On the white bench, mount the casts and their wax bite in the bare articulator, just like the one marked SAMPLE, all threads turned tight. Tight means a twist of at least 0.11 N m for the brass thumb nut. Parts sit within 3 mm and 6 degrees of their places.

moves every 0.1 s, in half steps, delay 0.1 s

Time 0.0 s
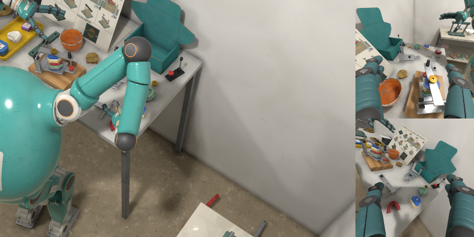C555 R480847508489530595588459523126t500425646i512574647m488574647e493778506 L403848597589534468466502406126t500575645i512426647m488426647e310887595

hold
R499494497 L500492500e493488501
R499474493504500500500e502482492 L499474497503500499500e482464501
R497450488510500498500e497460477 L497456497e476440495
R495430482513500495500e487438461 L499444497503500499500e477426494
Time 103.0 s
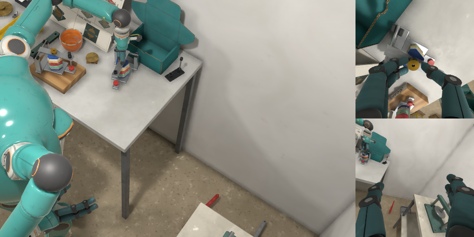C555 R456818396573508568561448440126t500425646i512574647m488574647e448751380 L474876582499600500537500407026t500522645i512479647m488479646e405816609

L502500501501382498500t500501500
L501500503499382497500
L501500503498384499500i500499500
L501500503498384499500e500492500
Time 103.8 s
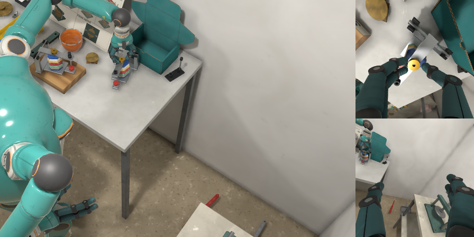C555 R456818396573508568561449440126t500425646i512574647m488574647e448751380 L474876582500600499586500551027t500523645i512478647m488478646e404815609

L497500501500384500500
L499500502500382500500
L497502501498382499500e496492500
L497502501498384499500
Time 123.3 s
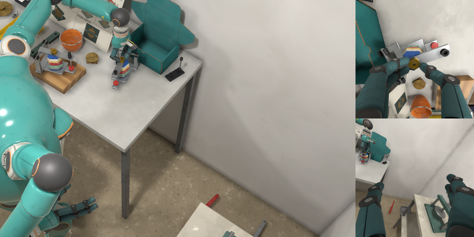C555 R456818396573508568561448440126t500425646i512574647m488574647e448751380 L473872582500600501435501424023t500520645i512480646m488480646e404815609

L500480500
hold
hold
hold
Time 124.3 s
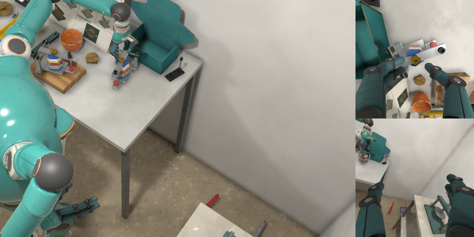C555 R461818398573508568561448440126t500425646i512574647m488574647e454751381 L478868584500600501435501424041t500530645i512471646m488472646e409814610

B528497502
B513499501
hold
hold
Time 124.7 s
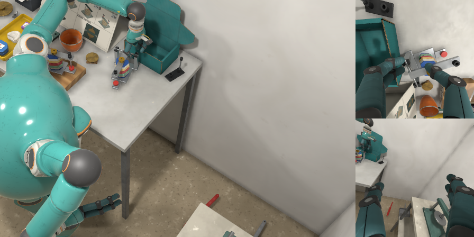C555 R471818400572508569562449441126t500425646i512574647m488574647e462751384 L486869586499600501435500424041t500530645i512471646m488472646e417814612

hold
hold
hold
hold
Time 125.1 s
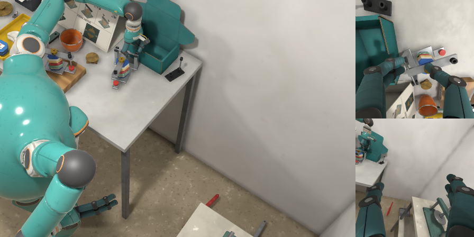C555 R470818400572508569562449441126t500425646i512574647m488574647e462751383 L486869586499600501435500424041t500530645i512471646m488472646e416814612

hold
hold
hold
L532496506500494496500t500496500i500505500m500504500
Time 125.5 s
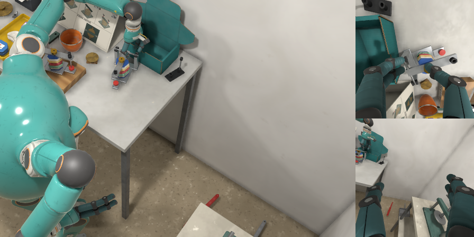C555 R470818400572508569562449441126t500425646i512574647m488574647e462751383 L485868586500600501435501424041t500530645i512471646m488472646e416814612

L566490510501486489500
L593492514499472482500t500496500m500504500
L606496518500458476500m500501500
L612504519497450477500t500490497i500507498m500507498
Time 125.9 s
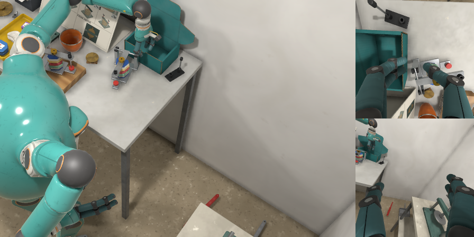C555 R470818400572508568562449441126t500425646i512574647m488574647e462751383 L504867589511599502452507413033t500525645i512476646m488475646e426816608

L612508519493448481500t500498500i500502500m500501500
L613514517489450491500t500492498i500507499m500506499
L610518514486452496500t500504502i500498501m500499501
L594518506490462498500m500499501
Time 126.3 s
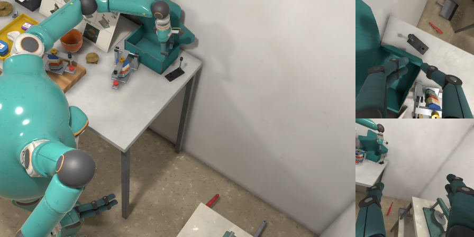C555 R470818400572508568562449441126t500425646i512574647m488574647e462751383 L528870592518598500488502401022t500519644i512481646m488480645e444820598

L572512502496474498500i500496501
L541506501499486497500
L515504500
hold
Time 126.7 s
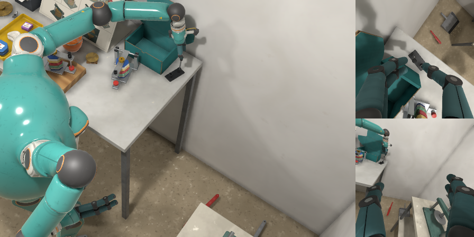C555 R470818400572508568562449441126t500425646i512574647m488574647e462751383 L538872592519598500500499400029t500524646i512477647m488478646e453820589

hold
hold
hold
L501520498t500499500i500501500m500501500
L504538495500498500500t500492498i500506499m500506499
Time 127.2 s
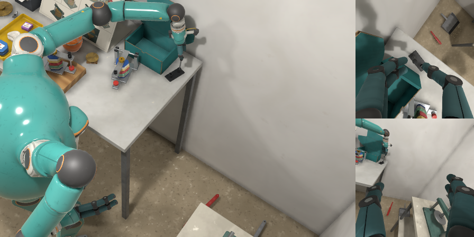C555 R470818400572508569562449441126t500425646i512574647m488574647e462751383 L538872592519598500500500400029t500524646i512477647m488478646e453821589

L504544495t500496500i500503500m500503500
L503534497t500492497i500506498m500506498
L501520498t500485494i500512496m500512496
L500506500t500497499i500503499m500502499
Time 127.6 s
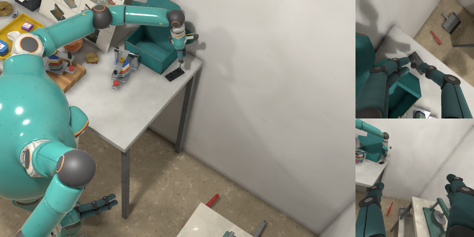C555 R470818400572508569562449441126t500425646i512574647m488574647e462751383 L539881591519598500501500400018t500517644i512482646m488483645e453825589

Lt500495499i500505499m500504499
Lt500510505i500494503m500493503
Lt500508503m500495502
Lm500495502
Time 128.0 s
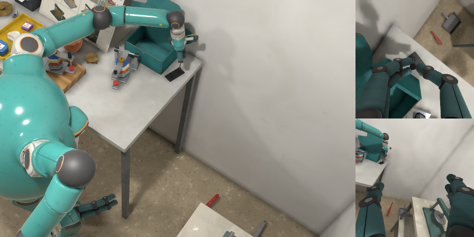C555 R470818400572508569562449441126t500425646i512574647m488574647e462751383 L539881592519598500501500400013t500515644i512485645m488485645e453825589

hold
hold
Lt500496500i500505500m500503500
Lt500495500m500504500
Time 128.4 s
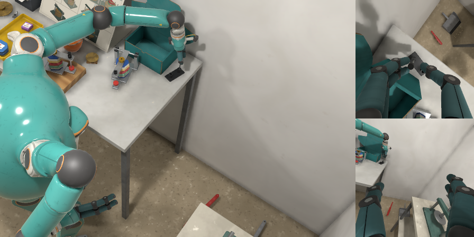C555 R470818400572508569562449441126t500425646i512574647m488574647e462751383 L539881592519598500501500400020t500519645i512482647m488482646e453825589

Li500506500m500504500
Lt500495500i500506500m500504500
Lt500495500i500506500m500504500
Lt500495500i500506500m500504500
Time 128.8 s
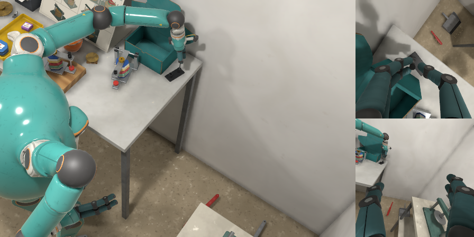C555 R470818400572508569562449441126t500425646i512574647m488574647e462751383 L539881592519598500501500400008t500513645i512490647m488487646e453825589

Lt500495500i500506500m500505500
Lt500499500m500505500
Lt500497499i500502499m500502499
Lt500494497i500503498m500504498
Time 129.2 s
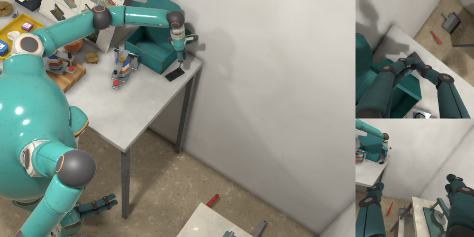C555 R470818400572508569562449441126t500425646i512574647m488574647e462751383 L539881592519598500501500400003t500512646i512494647m488489647e453825589

L500498500t500490495i500505497m500505497
L500484500t500491496
L500468500i500505497m500507497
L501462498i500505498m500508497
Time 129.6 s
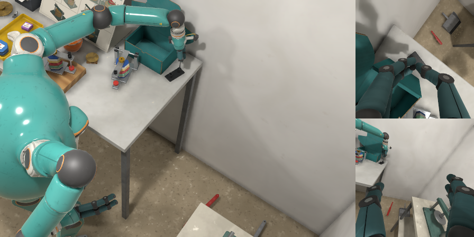C555 R470818400572508569562449441126t500425646i512574647m488574647e462751383 L539877592519598500501500400000t500509645i512495646m488489646e453823589

L499466497
L500480500t500494498i500502500
Lt500496499i500500501m500507498
hold
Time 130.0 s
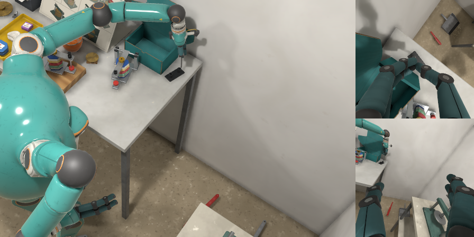C555 R470818400572508569562449441126t500425646i512574647m488574647e462751383 L539873591519598500501500400000t500509645i512496646m488489646e453821589

Lt500495498
L497498497502502501500i500500499
L481486478503508499500
L460472457503518499500
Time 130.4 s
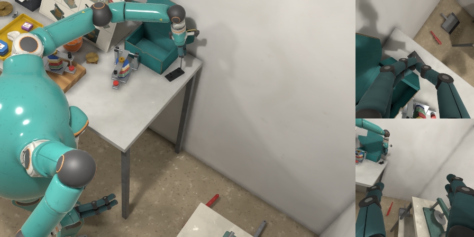C555 R470818400572508569562449441126t500425646i512574647m488574647e462751383 L537872589519598500498501400000t500509645i512496646m488489647e452820591

L431464448503534499500
L412462448503548499500
L398464453501554498500t500494497i500501500m500508496
L395462456501554498500t500493497i500502500m500509496
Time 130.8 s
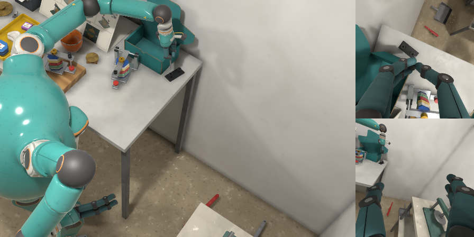C555 R470818400572508569562449441126t500425646i512574647m488574647e462751383 L520863579521598497467504406000t500509645i512496646m488488647e437818602

L390464460500550500500
L390468462500546500500
L389470464500536500500m500510496
L386472465498526499500
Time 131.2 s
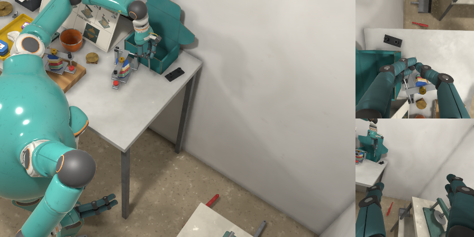C555 R470818400572508569562449441126t500425646i512574647m488574647e462751383 L496856571520598491439506421000t500509645i512496646m488489647e420813611

L386476470498514499500
L389482473500506500500e406456512
L405492481502500501500
L428498489500500500500
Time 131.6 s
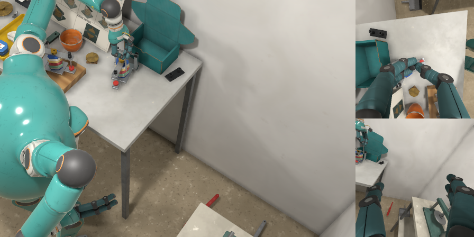C555 R470818400572508569562448441126t500425646i512574647m488574647e462751383 L473853565521597491434507425000t500509645i512496646m488489646e400805614

L462500496t500495498i500501500m500509497
L489500499t500496498i500499500m500508497
hold
L502502501
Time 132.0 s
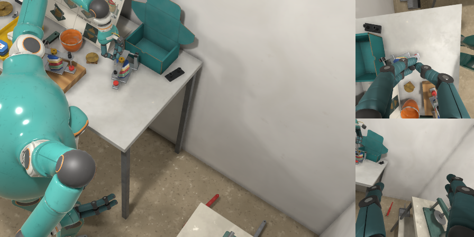C555 R470818400572508569562449441126t500425646i512574647m488574647e462751383 L468853564521597491434507425000t500509645i512496646m488489647e395803613

hold
hold
hold
L500506500508500506500
L498514499514500513500
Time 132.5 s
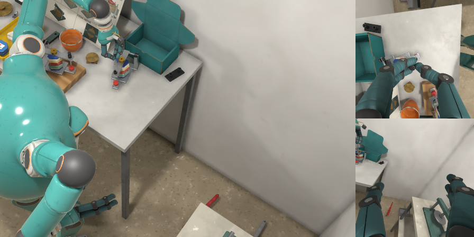C555 R470818400572508569562449441126t500425646i512574647m488574647e462751383 L468853565520598491434507425000t500509645i512495646m488489647e397803614

L500516500
L500514500503500503500
L497514501
L498512499
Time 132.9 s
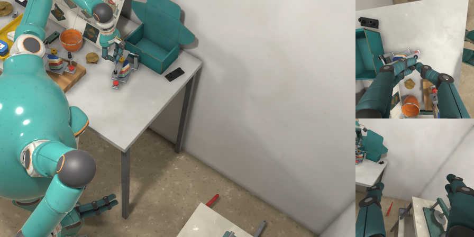C555 R470818400572508569562449441126t500425646i512574647m488574647e462751383 L467856565515599497433508426000t500509645i512495646m488489647e401806614

L500508500
hold
hold
hold
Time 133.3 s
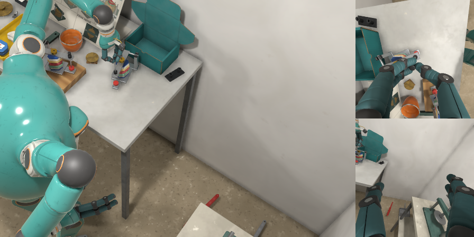C555 R470818400572508569562449441126t500425646i512574647m488574647e462751383 L467858565515599497433507426000t500509645i512495646m488489647e401806614

L500516500
L502534501
L502542501
L502542501
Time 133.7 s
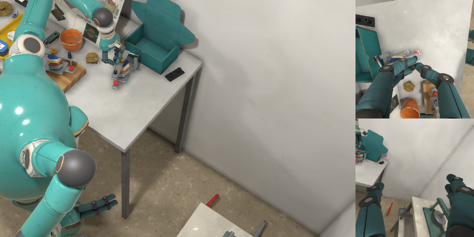C555 R470818400572508569562449441126t500425646i512574647m488574647e462751383 L467863565515599497433507426000t500509645i512495646m488489647e401808614

L500542500
L500542500
L500540500
L500534500
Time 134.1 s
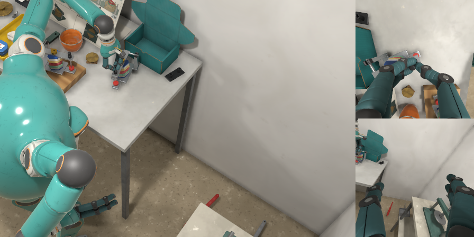C555 R470818400572508569562449441126t500425646i512574647m488574647e462751383 L467873565515599497433507426000t500509645i512495646m488489647e402812614

L500520500
hold
L499504502500498500500m500509496
Lt500495498
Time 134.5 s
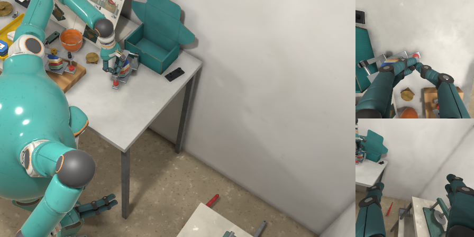C555 R470818400572508569562449441126t500425646i512574647m488574647e462751383 L468875565515599497434508426000t500509644i512495646m488489646e402813615

Lt500494498i500501500m500510496
Lt500495498m500507497
Lt500498499m500503499
L500500500t500501500i500499500m500499500
Lt500503500i500497500m500498500
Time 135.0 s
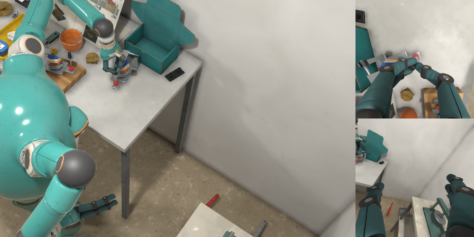C555 R470818400572508569562449441126t500425646i512574647m488574647e462751383 L467875565515599497434508425000t500509645i512496646m488488646e402813615

L499494502t500504500i500496500m500497500
L499470502t500505500i500494500m500496500
L498444504499500497500t500512501i500481501m500487500
L486436511487502490500t500517501i500477501m500483500
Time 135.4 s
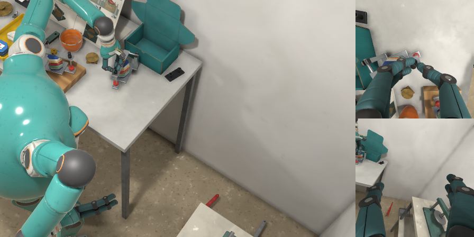C555 R470818400572508569562449441126t500425646i512574647m488574647e462751383 L467869565516599496434508425012t500515645i512489646m488483646e400810614

L472442522474502479500i500481500m500487500
L462452531467502472500t500509500i500490500
L459460532464504468500t500504500m500498500
L463464533463504465500e377408423
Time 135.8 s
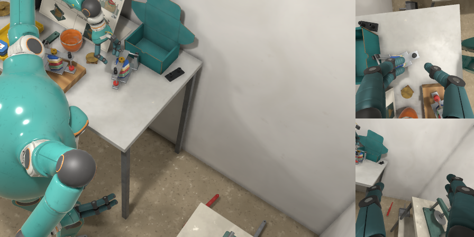C555 R469818400572508569562448441126t500425646i512574647m488574647e462751383 L460858570533591474433503425042t500530646i512471646m488471646e371790606

L465466537465502466500e403448433
L472470533468500470500
L475478526474502475500
L485486513485502484500
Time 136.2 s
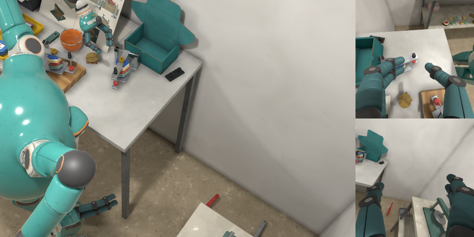C555 R470818400572508569562449441126t500425646i512574647m488574647e462751383 L455851577552573455434500425042t500530646i512471646m488471646e355784595

hold
hold
hold
L529496509507496510500t500496500i500504500m500504500
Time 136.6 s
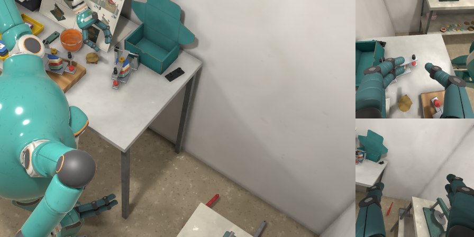C555 R470818400572508569562449441126t500425646i512574647m488574647e462751383 L454850577553571453434500425042t500530646i512471646m488471646e353784595

L555494514515492520500t500495500i500505500m500505500
L560504508523486531500t500495500
L547518499529482538500t500499500i500501500m500501500
L530530487529478542500t500495499i500503500m500503500
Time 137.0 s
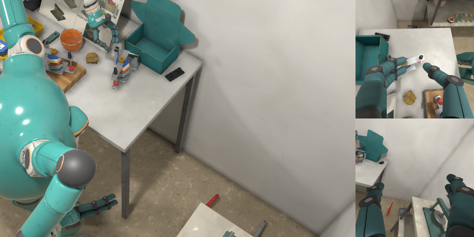C555 R470818400572508568562449441126t500425646i512574647m488574647e462751383 L465852579539587470440499420033t500525646i512475646m488475646e369788604

L516538479528476544500t500499500i500502500m500502500
L510546465526478543500t500497499
L509546451525480542500t500501500
L512536446521482536500e642570508
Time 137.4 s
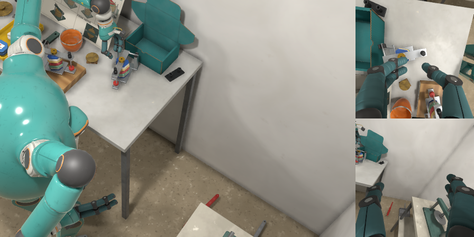C555 R470818400572508569562449441126t500425646i512574647m488574647e462751383 L466861572512599492453498412029t500523645i512477646m488477646e395808614

L515524449516488527500
L508514468509494515500
L503506488
L498504499
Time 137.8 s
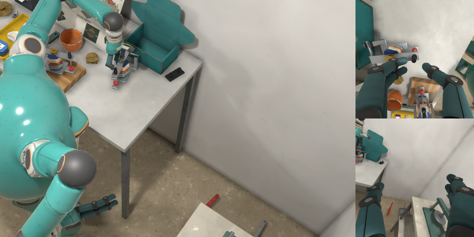C555 R470818400572508569562449441126t500425646i512574647m488574647e462751383 L468865565500600500458500409030t500524645i512477646m488477646e412814613

hold
hold
hold
L498520499t500496500i500504500m500504500
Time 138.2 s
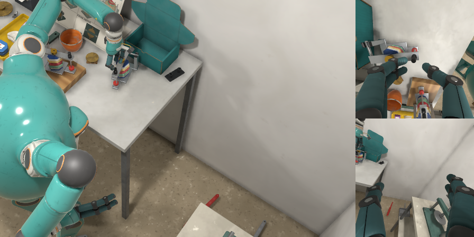C555 R470818400572508569562449441126t500425646i512574647m488574647e462751383 L468865565500600500458500409030t500524645i512477646m488477646e412815613

L496540498
L498544499500498500500m500504500
L500534500
L500518500
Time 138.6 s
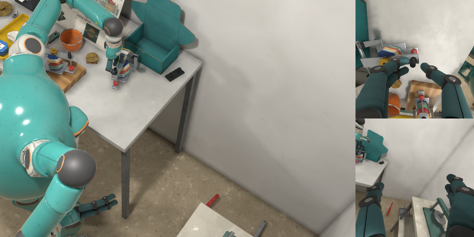C555 R470818400572508569562449441126t500425646i512574647m488574647e462751383 L468873565500600500459500409022t500520645i512481646m488481646e411818613

Lt500498500i500502500m500502500
Lt500501500i500499500m500499500
Lt500497499i500502499m500502499
Lt500497500i500504500m500504500
hold
Lt500497501
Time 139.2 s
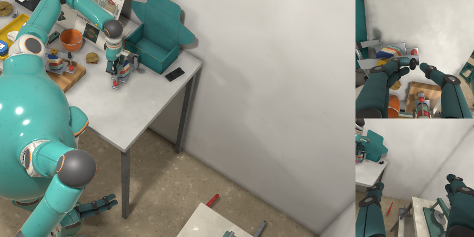C555 R470818400572508569562449441126t500425646i512574647m488574647e462751383 L468874565500600500459500409017t500518645i512484646m488483646e411818613

Lt500497500i500504500m500504500
Lt500496500i500504500m500504500
Lt500496500i500504500m500504500
Lt500496500i500504500m500504500
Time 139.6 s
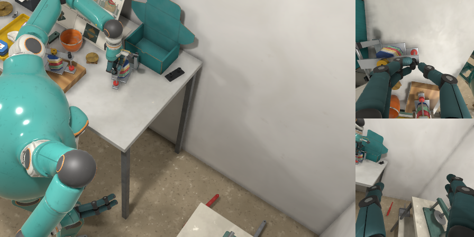C555 R470818400572508569562449441126t500425646i512574647m488574647e462751383 L468874565500600500459500409009t500514645i512488646m488488646e411818613

Lt500496500i500504500m500505500
Lt500496500i500505500
Lt500501500i500505500m500499500
Li500505500m500499500
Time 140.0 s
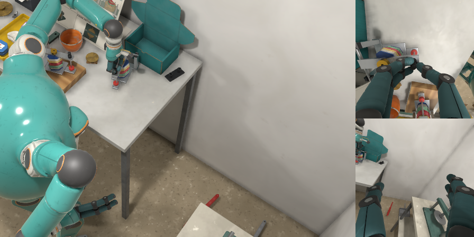C555 R470818400572508569562449441126t500425646i512574647m488574647e462751383 L468874565500600500459500409003t500511646i512491647m488490647e411818613

Lt500496499i500502499m500503499
Lt500492497i500503498m500507498
hold
Li500504498
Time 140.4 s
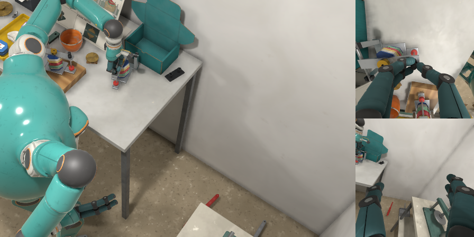C555 R470818400572508569562449441126t500425646i512574647m488574647e462751383 L468874565500600500459500409002t500511645i512493647m488491647e411818613

L500498500
L500496500
L501494498505500504500
L502496496508500510500
